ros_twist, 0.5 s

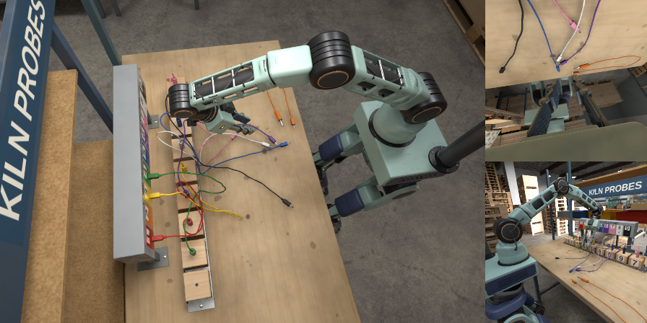R 481 -91 167, -63 -13 -76, 20 -98 0, 30. Base. Camera 614 405 1008, -11 -40 -91, -98 17 4

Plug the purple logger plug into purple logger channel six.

twist: {linear: {x: -0.096, y: -0.077, z: -0.082}, angular: {x: 0.00, y: -0.01, z: -1.44}}
gripper: {position: 0.030}
cmd_vel: {linear: {x: 0.000, y: 0.000}, angular: {z: 0.000}}
